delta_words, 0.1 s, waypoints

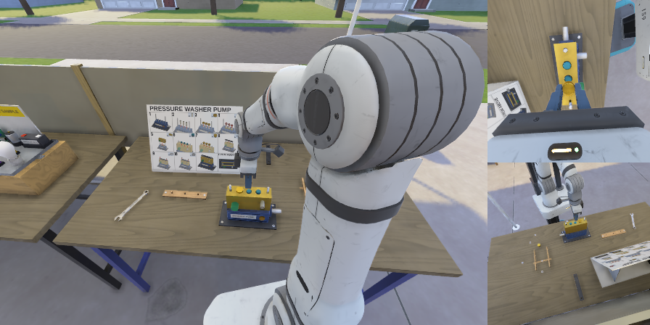R 17 497 449, 0 100 -1, -7 -1 -100, 24. Base. Camera 703, 0 67 74, 100 0 0

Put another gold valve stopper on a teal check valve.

R right 3 down 15 tipaway 0 close 23 B500500500
